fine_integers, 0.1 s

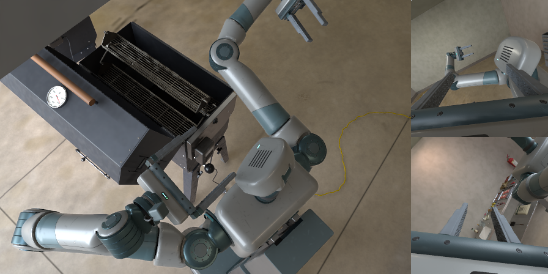R 316 -454 1629, -95 30 -4, 17 42 -89, 57. L 185 105 1694, 11 -98 -15, -95 -6 -31, 128. Camera -14 303 2349, 33 -30 -90, -65 -76 2
31577,-45442,162905,-10610,-12566,6117,5742,18454,10510,169415,12382,-15215,14160,12800

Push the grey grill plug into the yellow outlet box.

32264,-44276,162611,-13081,-9324,6634,5742,18206,10481,169348,12287,-15314,14145,12800
